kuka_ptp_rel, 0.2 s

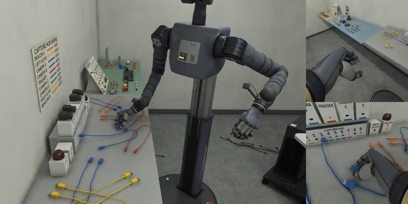R joints -33 25 -16 106 -46 -52 142, 332 -321 14, 60 16 -79, 25 -97 0, 5, tips 17 33 125, 15 62 125, 6 44 74, -10 40 65, -21 39 59. L joints -65 28 47 137 73 -44 18, 264 371 241, 19 -49 -85, -93 -36 0, 30, tips 15 -24 124, 21 -69 125, 4 -69 125, -12 -70 122, -27 -72 109. Torso joints 909. Base. Camera 1240 690 776, -71 -58 -40, -65 76 5

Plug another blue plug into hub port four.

R: PTP_REL {A1 -0.04, A2 -0.02, A3 0.00, A4 0.03, A5 -0.06, A6 -0.01, A7 0.03}
R: GRIP(0.0)
R: SET_thumb({thumb_x 4.3, thumb_y 25.8, thumb_z -18.5})
R: SET_index({index_x 6.1, index_y -24.7, index_z -17.8})
R: SET_middle({middle_x 0.0, middle_y 0.0, middle_z -2.0})
R: SET_ring({ring_x 0.0, ring_y 0.0, ring_z -2.0})
R: SET_little({little_x 0.0, little_y 0.0, little_z -2.0})
L: PTP_REL {A1 -0.06, A2 -0.04, A3 0.04, A4 -0.03, A5 0.12, A6 0.04, A7 -0.13}
